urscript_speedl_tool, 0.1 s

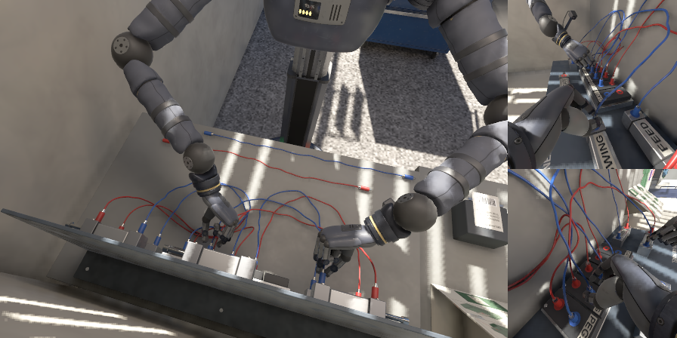R -115 732 193, -38 61 -69, 92 29 -25, 11, tips 15 29 125, 15 65 125, 7 44 74, -10 40 66, -21 39 60. L 143 653 107, -32 66 -68, 91 1 -42, 0, tips 20 -37 124, 16 -54 126, 7 -45 63, -10 -43 56, -22 -42 51. Base. Camera 848, -1 88 48, 100 1 0

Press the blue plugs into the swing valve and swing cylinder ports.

speedl(in_tool([-0.005, 0.002, 0.022, 0.00, 0.00, 0.00]), a=5) # right
rq_move(226) # right
set_thumb([0.000, 0.000, 0.000]) # right
set_index([0.000, 0.000, 0.000]) # right
set_middle([0.000, 0.000, 0.000]) # right
set_ring([0.000, 0.000, 0.000]) # right
set_little([0.000, 0.000, 0.000]) # right
speedl(in_tool([0.000, 0.000, 0.000, 0.00, 0.00, 0.00]), a=5) # left
rq_move(255) # left
set_thumb([0.000, 0.000, 0.000]) # left
set_index([0.000, 0.000, 0.000]) # left
set_middle([0.000, 0.000, 0.000]) # left
set_ring([0.000, 0.000, 0.000]) # left
set_little([0.000, 0.000, 0.000]) # left
set_base([0.000, 0.000, 0.00])
